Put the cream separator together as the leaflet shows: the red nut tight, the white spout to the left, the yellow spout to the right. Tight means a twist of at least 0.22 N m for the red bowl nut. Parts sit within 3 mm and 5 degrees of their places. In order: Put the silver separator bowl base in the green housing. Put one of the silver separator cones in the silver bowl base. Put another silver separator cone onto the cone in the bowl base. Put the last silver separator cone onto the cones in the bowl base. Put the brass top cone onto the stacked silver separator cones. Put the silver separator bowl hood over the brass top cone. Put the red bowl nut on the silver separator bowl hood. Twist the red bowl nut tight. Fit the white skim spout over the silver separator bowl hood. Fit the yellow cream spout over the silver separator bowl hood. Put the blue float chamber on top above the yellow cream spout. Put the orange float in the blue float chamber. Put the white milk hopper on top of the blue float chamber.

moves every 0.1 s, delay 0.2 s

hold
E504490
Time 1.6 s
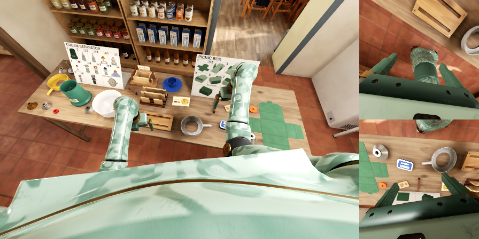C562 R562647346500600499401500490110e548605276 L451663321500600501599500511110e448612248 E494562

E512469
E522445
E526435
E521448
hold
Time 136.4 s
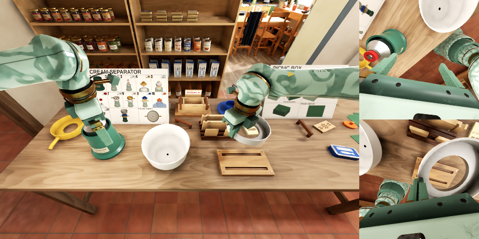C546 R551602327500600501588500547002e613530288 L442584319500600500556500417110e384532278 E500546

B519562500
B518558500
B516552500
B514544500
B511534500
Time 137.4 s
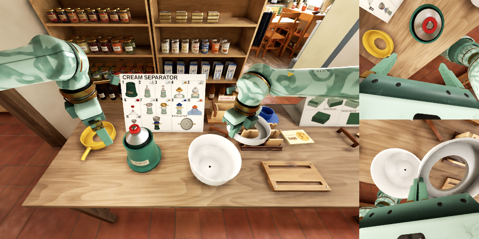C546 R551602327501600500588499547002e611530289 L442584318501600500556500417110e382532279 E500546

R487485499500489500500 L481514511
R479482497500481499500 L473522518
R472481496500474499500 L467528523
R464481496500468500500 L460533528
R460483496500466500500 L457535530
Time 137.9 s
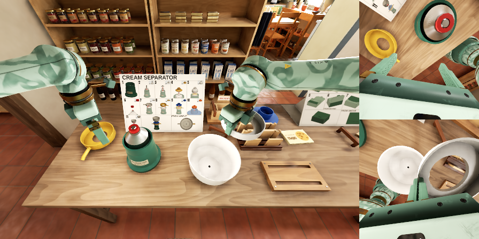C546 R545596326501600500577499564002e607527291 L434591325500600500556500417110e379536278 E500546

R459485495500466500500 L456535530
R458485495500466501500 L457535530501499500500
R457486495500466501500 L460533528
R457488495500466500500 L464529525
R457489495501465500500 L472523519
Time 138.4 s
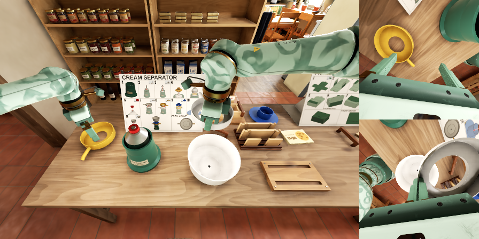C546 R525588324500600500531500595002e591520298 L414608339501600499556499417110e378546276 E500546

R457490495501465501500 L480516514
R457491495500466501500 L490508507
R456493495500465500500
R456495495500465500500 L500499500
R456497495500466501500
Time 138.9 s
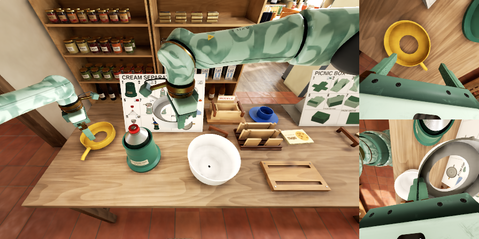C546 R500583322500600500462500592002e571516302 L401619348501600500556499417110e381552279 E500546

R458502495501466501500 L500499500
R462511496501467501500
R476526497500479501500
R490537499500492501500
R499535500
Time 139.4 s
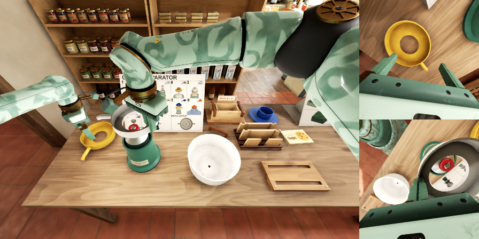C546 R480584320500600500418500557002e549517302 L401619348501600500556500417110e381552279 E500546

R501526500
R500515499
R500507499
R501502500
hold
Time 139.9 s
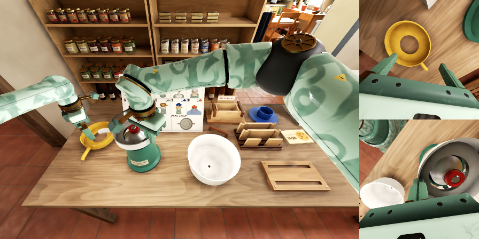C546 R477599320500600500414500551002e546526304 L401619348501600500556500417110e381552279 E500546

hold
hold
R499500499
R498500500500499499500
R497501500499499498500
R498502500499499498500
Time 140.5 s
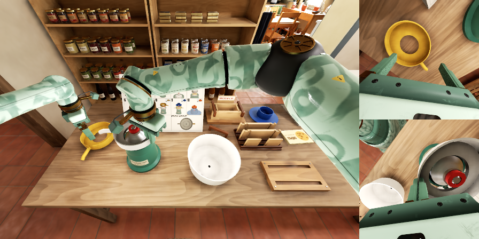C546 R477600320500600500414500551002e546527304 L401619348501600500556500417110e381552279 E500546

R499504500499500498500
R500505500
R500505500500500499500
R500505500500500499500
R500505499
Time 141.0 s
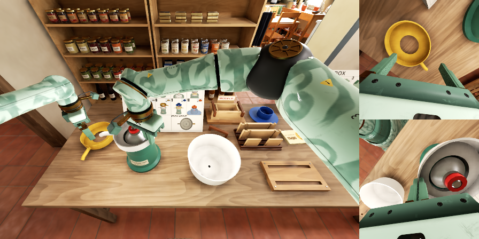C546 R476602320504600498414504550002e542528303 L401619348501600500556500417110e381552279 E500546

R500505499
R500504500
R499502500
R499501500
R499502500
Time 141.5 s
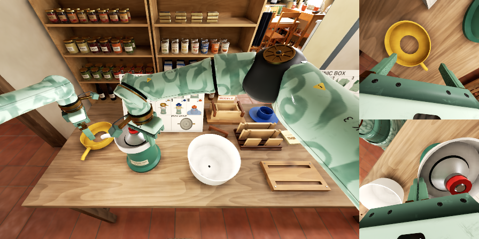C546 R476605320505600498414505550002e541530303 L401619348501600500556500417110e381552279 E500546

R500503500500500501500
R500504500501500502500
R501504499502500503500
R501504499502500503500
R501504499501500503500
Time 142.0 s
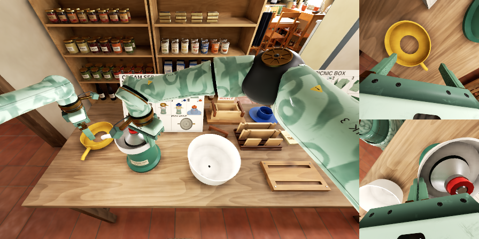C546 R476607320503600499414503550002e541531303 L401619348501600500556500417110e381552279 E500546

R500503499501500502500
hold
hold
hold
hold
hold
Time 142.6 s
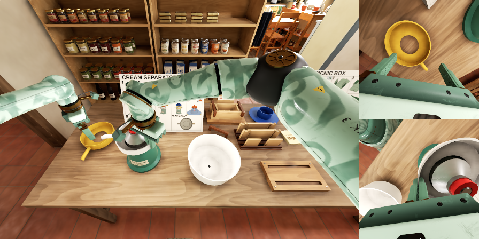C546 R476608320500600500414500550002e544532304 L401619348501600500556500417110e381552279 E500546

R500500500
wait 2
R500500500500500500520 L500500500500500500460
L500500500500500500460
L500499499500500500460
L500499499500500500460
L500499499500500500462
hold
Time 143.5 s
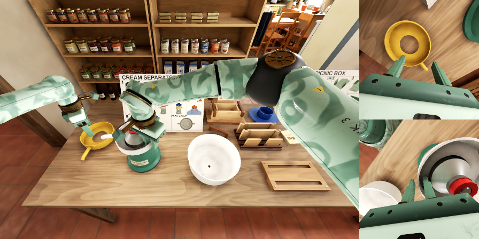C546 R476608320500600500414500550022e543532304 L401619348501600500556500417053e381552279 E500546

R500495499 L502500501500504500500
R500484499 L504500503500513500500
R501470500 L507501505500524500500
R502457500 L511502506500535500500
R512455501 L513504508500544500500
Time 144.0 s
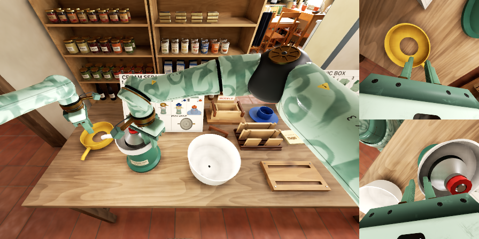C546 R476606320500600500413500550022e544531304 L401619349501600500549500413030e382552280 E500546

R534470503 L515505510500550500500e512505511
R554489506 L516506511500553500500
R564504508 L517506512500555500500
R566513507 L516508510500555500500
R564518506 L514509509501554500500
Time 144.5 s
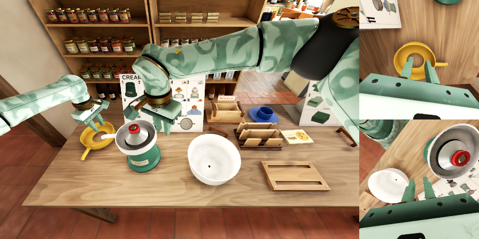C546 R488589322499600501414499550022e557519304 L408621353500600499472499404030e388555285 E500546

R561520506 L512510508501553499500
R556520506 L510511507500548499500
R548518505 L507512505500538500500
R537513504 L504514502501525500500
R524509502 L501513500501513500500
